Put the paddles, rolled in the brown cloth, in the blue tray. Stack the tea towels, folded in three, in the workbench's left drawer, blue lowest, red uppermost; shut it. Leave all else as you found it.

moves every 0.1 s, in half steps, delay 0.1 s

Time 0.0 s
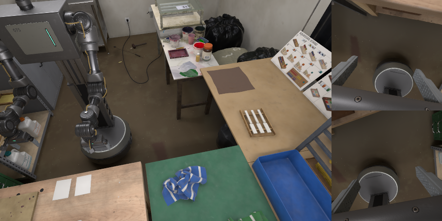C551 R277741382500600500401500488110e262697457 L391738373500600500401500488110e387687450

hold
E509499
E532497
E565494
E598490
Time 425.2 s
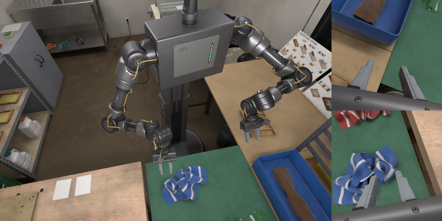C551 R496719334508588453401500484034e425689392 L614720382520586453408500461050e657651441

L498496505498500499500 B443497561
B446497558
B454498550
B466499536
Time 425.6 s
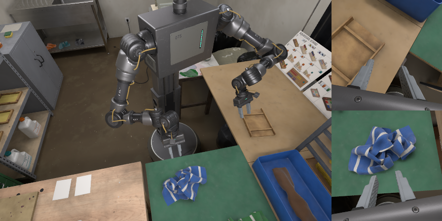C551 R507719353516587454405500468034e427689396 L615719420528585456415500447050e650651477

R501502496 B480499521
L503504492
R502506491 L504504488
hold
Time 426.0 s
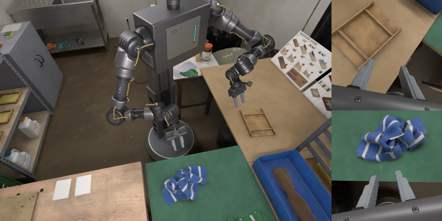C551 R510718362519587455408500462034e427689399 L613719436531585458419500441050e644651495

hold
hold
hold
hold
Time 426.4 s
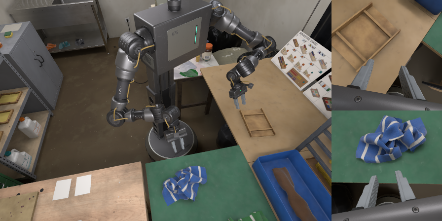C551 R510719361519588456408500462034e427689399 L613719435531585458419500441050e645651495

hold
hold
hold
hold
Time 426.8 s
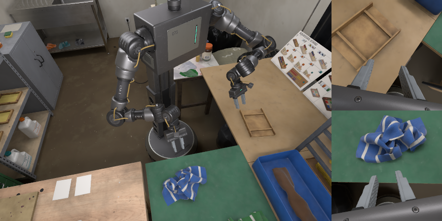C551 R510719361519588456408500462034e427689399 L614719435531585458419500441050e645651495

L494500498499502502500
L484500488496504502500
L473500480495506504500
L460500470494510505500e486524499
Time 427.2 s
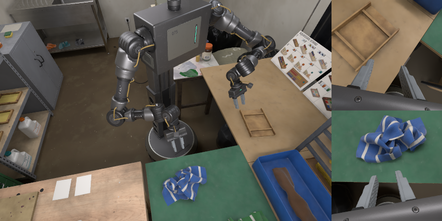C551 R510719361519588455408500462034e428689399 L612719434530585457419499442050e644652495

L450496463491512506500e480532503
L445492459489514504500e478536506
L442486454486514505500e476540509
L441482449484512505500e470546513
